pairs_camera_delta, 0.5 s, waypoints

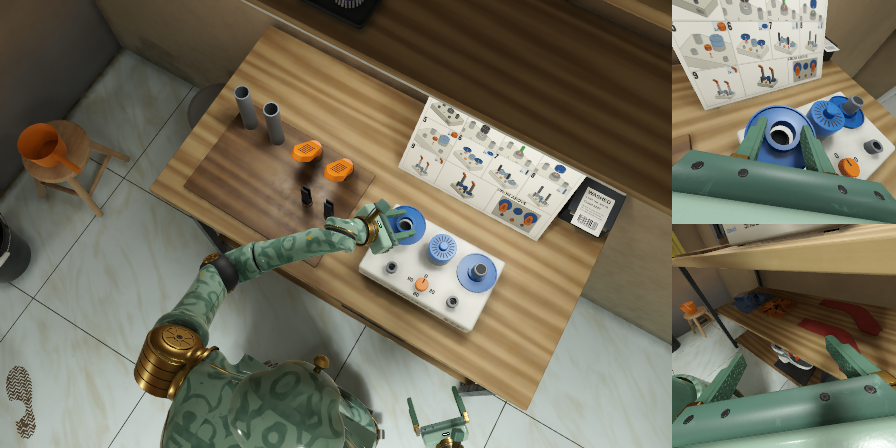R 253 455 1496, -20 -75 63, 97 -24 3, 110. L 167 -2 1380, 76 -12 63, 38 88 -28, 46. Base. Camera 2266, 0 -30 -95

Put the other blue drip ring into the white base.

R: position x=+0 y=+0 z=+0 | L: position x=+0 y=+2 z=+8 rotation rx=+0.0 ry=+0.0 rz=-0.1 grip=-10 | base forward=+0 left=+0 turn_left=+0.0
